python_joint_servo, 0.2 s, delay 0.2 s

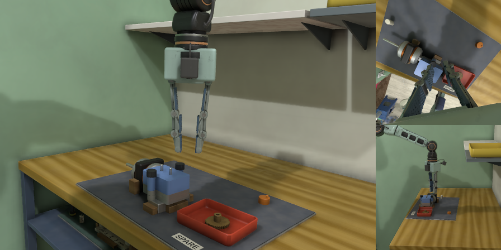R joints -34 32 -26 86 14 65 143, 546 150 131, 0 -1 -100, 68 -73 1, 28. Torso joints 301. Base. Camera 95 -313 288, 68 71 -19, 72 -69 3
arm.servo_j([-0.602, 0.555, -0.455, 1.504, 0.251, 1.139, 2.495])
arm.gripper.move(0.028)
torso.move(0.301)
base.move(0.000, 0.000, 0.000)

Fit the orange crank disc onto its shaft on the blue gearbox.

arm.servo_j([-0.400, 0.689, -0.381, 1.333, 0.249, 1.175, 2.092])
arm.gripper.move(0.034)
